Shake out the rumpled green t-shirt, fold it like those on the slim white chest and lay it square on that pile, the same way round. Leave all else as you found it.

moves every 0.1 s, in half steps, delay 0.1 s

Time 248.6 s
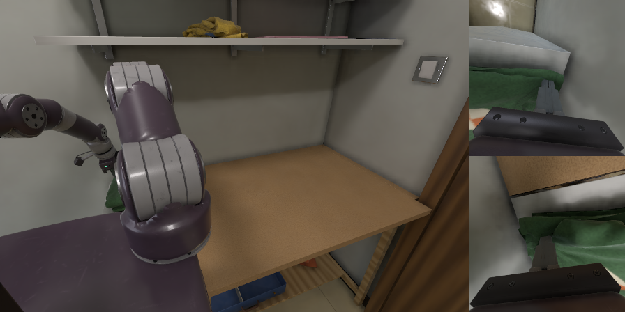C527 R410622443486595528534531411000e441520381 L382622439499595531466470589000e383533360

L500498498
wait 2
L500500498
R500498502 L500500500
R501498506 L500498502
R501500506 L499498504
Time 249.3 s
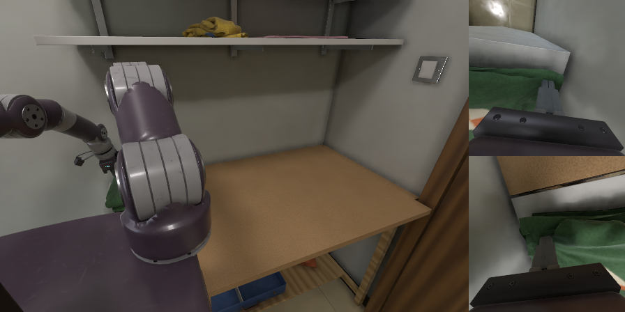C527 R410622444486595528534531411000e441521381 L382622439499595531466470589000e383534360

R501500506502500500500 L499500504502500500500
R498498508 L499500504
R498498508 L499498504
R501500506 L499498504
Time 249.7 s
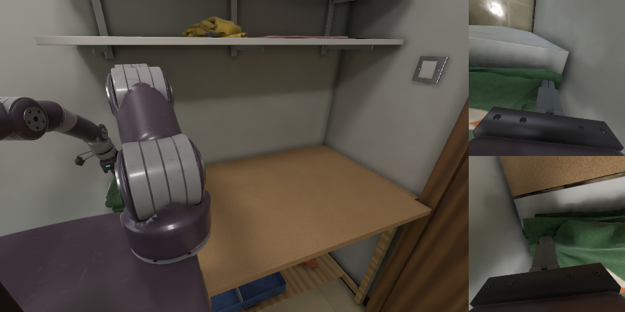C527 R410622446486595528534532412000e441522382 L382622440499595532466470589000e383536360

R501500506 L499498504
R499498504502500500500
hold
hold
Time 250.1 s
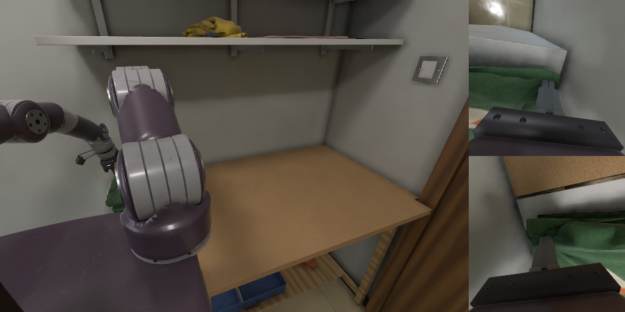C527 R410622447486595529534532412000e441522382 L382622441499595532466470589000e383537360

hold
R500500498
R500498498 L498496498502500500500
R500488498502500500500 L498486498
R500474498504500501500 L499472496504500501500
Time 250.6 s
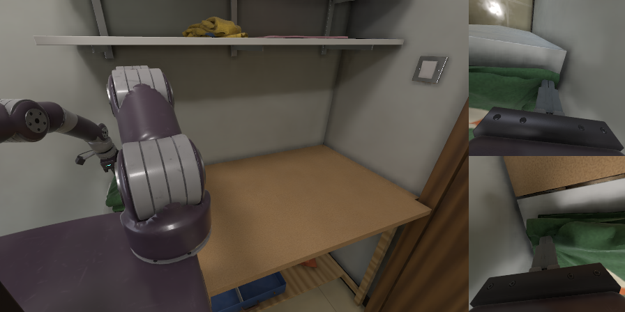C527 R410621447485594529534533412000e441521382 L381621441499594533466469589000e383535360

R500460498504500501500 L497458493506500501500
R503450497506500501500 L496448489506500501500
R508450490 L496450481
R516454483502502500500 L496454469502502500500
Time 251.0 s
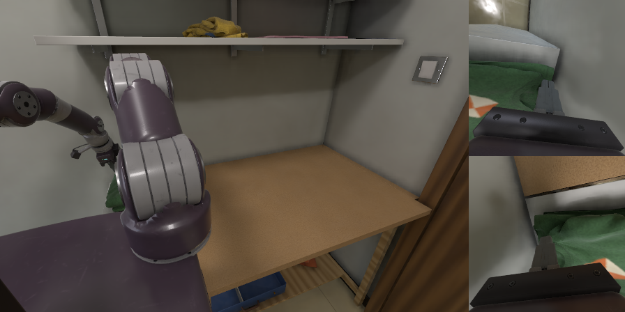C527 R411613447485593533534536413000e442516380 L381612440498593537466465587000e383527358

R521458476 L497458458
R525458470502500500500 L498462451500500500500
R528462465 L501464445
R530464463 L503466446500500500500
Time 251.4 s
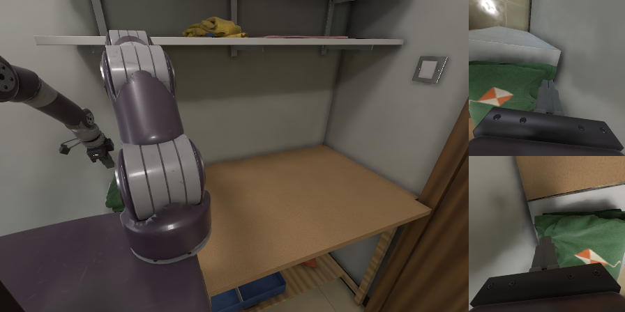C527 R416603441484593534533538414000e447502374 L381603430498593538466464587000e383510351

R528466463500500498500 L505468448
R524468466 L506470450
R522472464 L508470451
R522470462 L508472451498500498500
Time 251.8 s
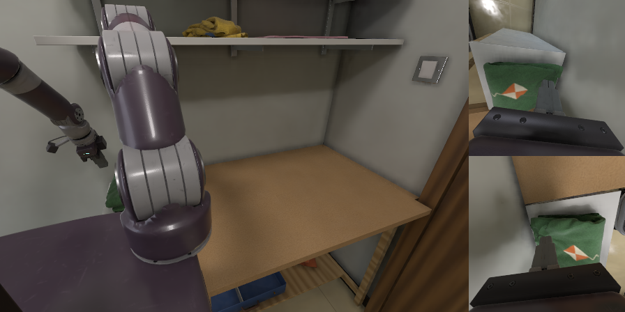C527 R422596433485592535533538414000e450494368 L382596419498592538467463587000e384499343

R521472457 L511472449
R520474455 L511474447
R520474455 L514476446
R520478455 L515478448
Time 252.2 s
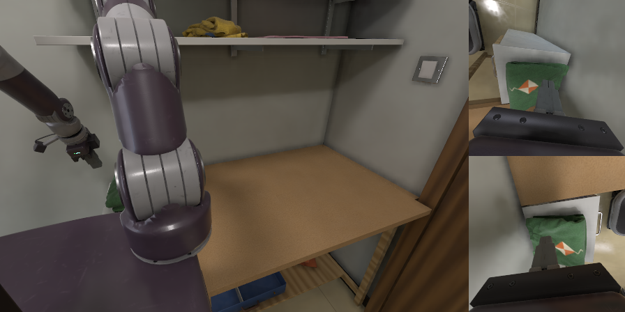C527 R426591425485592535533538414000e453488362 L384591409499592538466464587000e384492337

R516482463 L513482458
R512488472 L511488470
R505494485 L506496483498502498500
hold
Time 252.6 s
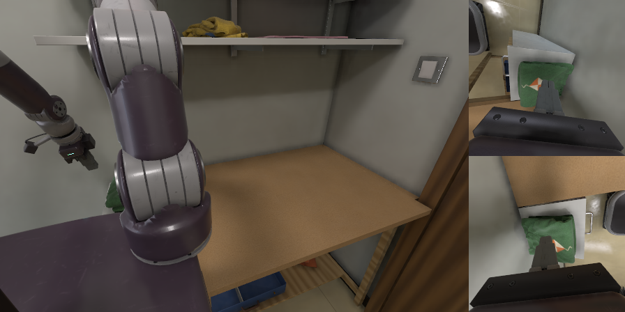C527 R429588418485592535533538414000e456482356 L386588401500592538466464587000e386486329

L500498500500500500500
hold
hold
R499512496497502497524 L501498496
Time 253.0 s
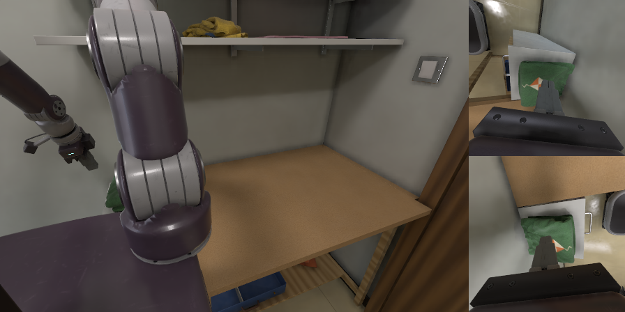C527 R429588418485593534534538414000e456482356 L386588401500592538466464587000e386486329

R495530497493502496500
R493546496489500496500
R491558496485500495500
R491564496483500494500
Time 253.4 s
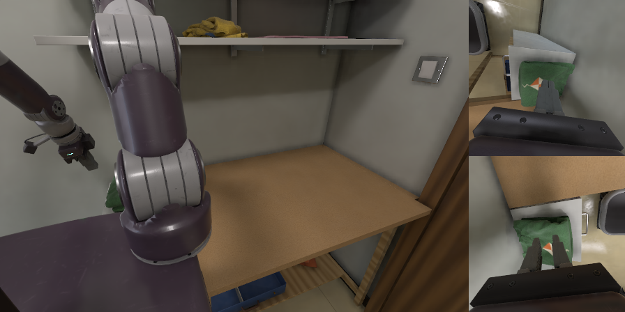C527 R428598417489596526534528410024e452489363 L386588401500592538466464587000e386486329

R491562494483500494500
R493550494487500495500
R495534495493500496500
R497516497
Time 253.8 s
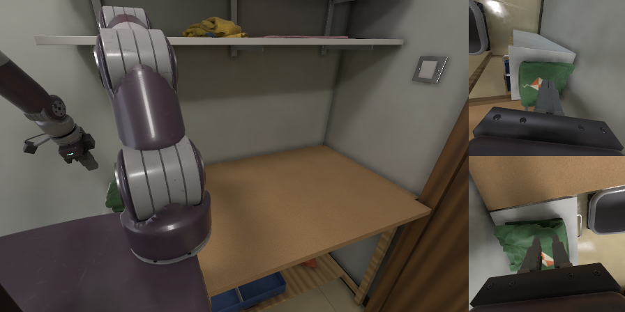C527 R426609417492598516535518408024e449496369 L386588401500592538466464587000e386486329

R498504498500500500500
hold
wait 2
R500502498
R502506498
